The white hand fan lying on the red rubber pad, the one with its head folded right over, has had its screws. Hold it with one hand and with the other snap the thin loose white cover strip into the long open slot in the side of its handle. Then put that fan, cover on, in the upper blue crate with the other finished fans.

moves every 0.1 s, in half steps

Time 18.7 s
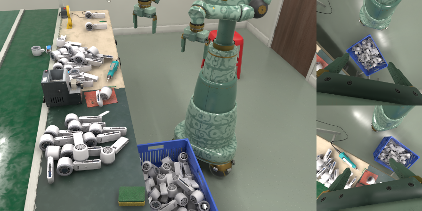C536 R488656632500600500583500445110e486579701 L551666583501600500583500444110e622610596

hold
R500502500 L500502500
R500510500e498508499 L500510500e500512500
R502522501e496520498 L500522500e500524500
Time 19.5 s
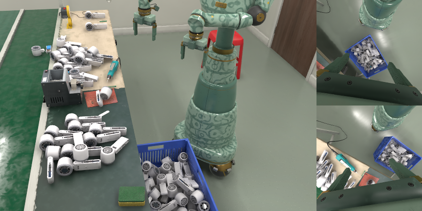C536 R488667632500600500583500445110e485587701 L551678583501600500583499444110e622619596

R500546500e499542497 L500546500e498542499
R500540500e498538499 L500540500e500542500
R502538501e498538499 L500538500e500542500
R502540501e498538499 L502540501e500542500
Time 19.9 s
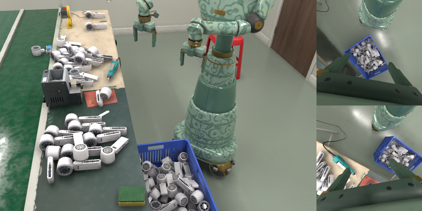C536 R488675632500600500583500445110e485596700 L551686583501600500583500444110e622628596

R502540501e498538499 L502540501e500542500
R500540500e498538499 L500540500e500542500
R500538500e496538498 L500538500e500542500
R500538500e496538498 L500538500e500542500
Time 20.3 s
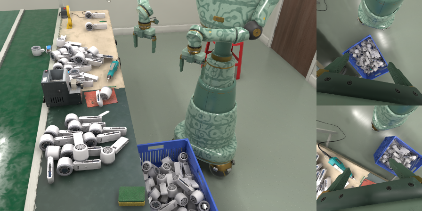C536 R488685632500600500583500445110e484605700 L551696584501600500583500444110e622637596

R500536500e496538498 L500538500e501542498
R502540501e496540498 L502542501e501542498
R500540500e496540498 L502542501e501542498
R500538500e496538498 L500538500e500542500
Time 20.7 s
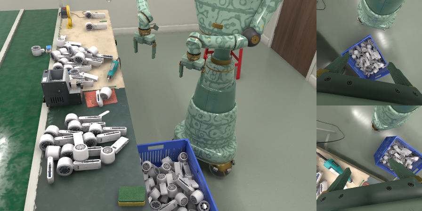C536 R488694632500600500583500445110e484613700 L551705584501600500583500444110e622647596

R500538500e496536498 L501536498e500542500
R500538500e496536498 L500538500e500542500
R500538500e496538498 L502540501e501542498
R502536501e496536500 L500536500e500542500
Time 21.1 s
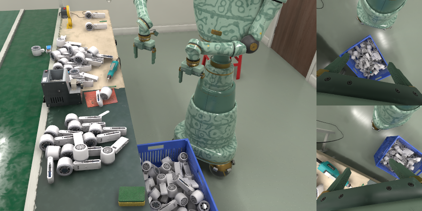C536 R488702632500600500583500445110e483621700 L551713584501600500583500444110e622656595

R502528501e493532501 L500528500e500544500
R500516500e493522501 L500516500e499534502
R500506500e496508500
hold
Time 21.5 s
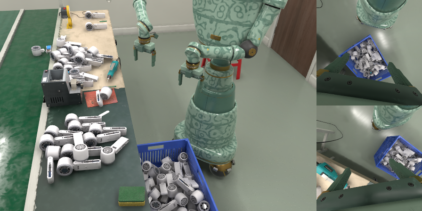C536 R488705632500600500583500445110e482625700 L551716583501600500583500444110e622663596

hold
hold
hold
R492504489500496500460 L494470499504496502460e492496498
R483506480501494498460 L486434497508492502460e485492490
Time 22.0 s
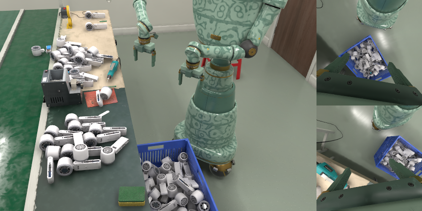C536 R488706632500600500584500445110e482626699 L551716583501600501583500445110e621662596

R476508472499492497460 L479410496510490503460e474486484
R472510467499488497467 L475400496512490504461e469480473
R467508464499486497500 L475392496514488503500e467472456
R466510462499486497500 L475390496514488503500e468462431
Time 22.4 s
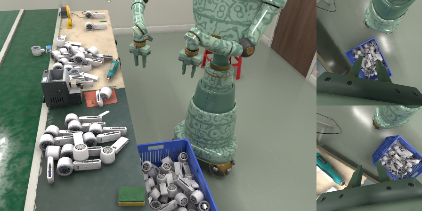C536 R483708625502600500588498452038e482629693 L546696583497600508587506451038e615658590

R463510458499488497500 L473392495512488502500e471446404
R463508458499488497500 L475392496512488502500e476426386
R463508458499486497500 L478392495514488503500e479410385
R465508459499486497500 L478390495514488503500e480400397
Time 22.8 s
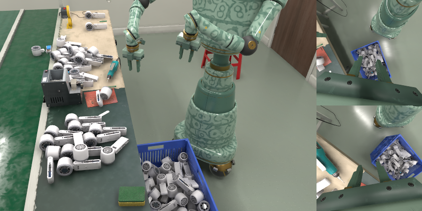C536 R474710615506600500592495462038e483633684 L540670581493598518591513461038e610643568

R468508463498486499500 L477390497514488503500e478400421
R468506465498488499500 L477390497514488503500e478404439
R471506469500490500500 L475390496514488503500e479408453
R476506472500490500500 L475394496514488503500e478416468
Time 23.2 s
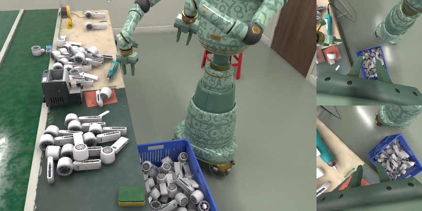C536 R467712607507600500595493471038e484635674 L534646580489596526594519471038e605623553

R477504475498492499500 L478402495513490505500e481430481
R482502479498494499500 L481414497512492504500e483442489
R486502484500494500500 L485430499508492502500e485452494
R489502487500494500500 L488446501506494501500
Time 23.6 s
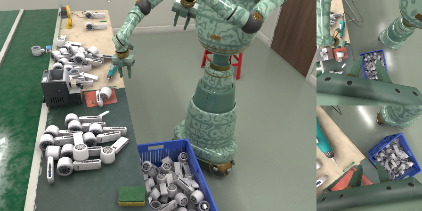C536 R463713602508600500597492476038e485636666 L530627579485593533595523480038e602609550

R492502494 L494472499
L498490499
hold
R502498501
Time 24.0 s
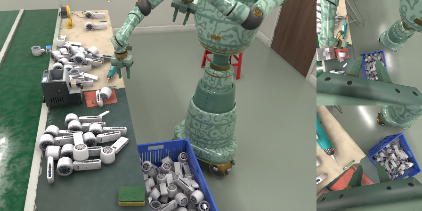C536 R461713602509600500597492478038e485636665 L529623579484593534595523481038e601606550

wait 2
R500498500
L502502501
L502506501e506498492
L502508501e508494489
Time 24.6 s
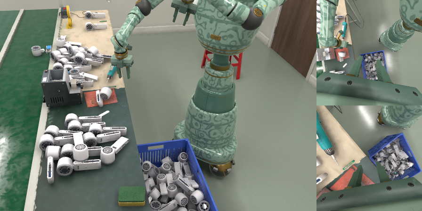C536 R462713602508600500597492478038e485636665 L529624579484593534595523481038e601606550

L500508500e506492488
L500510500e508496489
Re493508505 L500514500e506500489
Re493510505 L502516501e506504489
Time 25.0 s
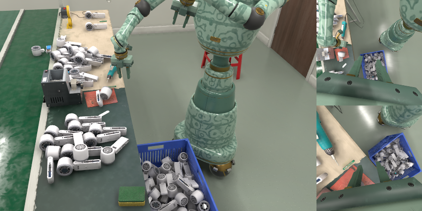C536 R461713602508600500597492477038e484637666 L529627579484593534595523481038e602605547

Re492512507 L502518501e506508489
R500498500e490514506 L500520500e503510490
Re489516508 L500522500e503512490
Re489516508 L502524501e504514488
